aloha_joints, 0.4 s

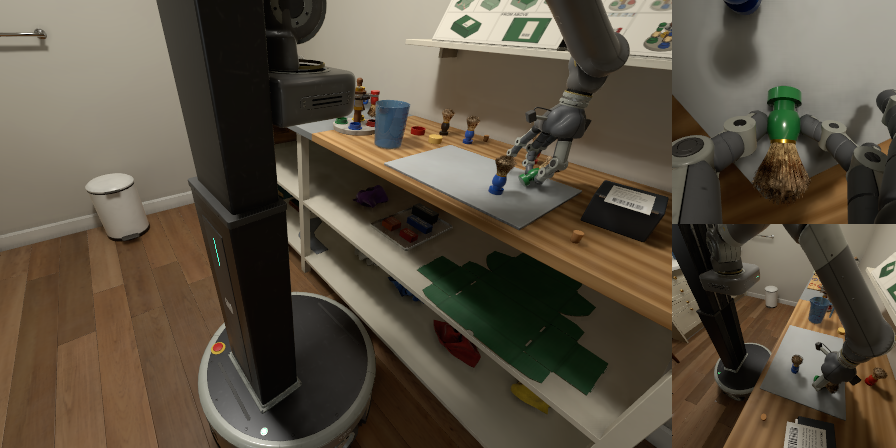R joints 32 61 2 70 -19 66 -99, 617 -329 901, -10 7 -99, 62 78 0, 27, tips 0 -27 176, 30 95 176, 0 24 177, -30 95 176. Torso joints 863. Base. Camera -310 -583 1226, 54 64 -55, 78 -63 3
[0.561, 1.061, 0.038, 1.223, -0.337, 1.147, -1.736, 0.18, 0.000, -0.027, 0.176, 0.030, 0.095, 0.176, 0.000, 0.024, 0.177, -0.030, 0.095, 0.176, 0.863, 0.000, 0.000, 0.000]

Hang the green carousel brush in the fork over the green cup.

[0.548, 0.983, 0.030, 1.430, -0.263, 0.754, -1.571, 0.19, 0.000, -0.028, 0.176, 0.030, 0.096, 0.176, 0.000, 0.025, 0.178, -0.030, 0.095, 0.176, 0.863, 0.000, 0.000, 0.000]
